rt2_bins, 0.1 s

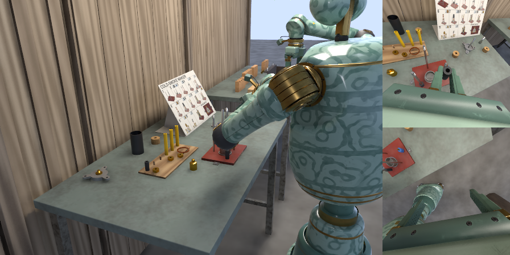R 422 -326 337, 0 1 -100, 18 -98 -1, 110. L 475 -36 224, 79 -8 -61, -11 -99 0, 17. Base. Camera -411 986 654, 72 -60 -36, -65 -76 -4

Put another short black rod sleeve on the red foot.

0 128 128 128 128 128 128 0 133 127 128 128 128 128 227 128 128 128
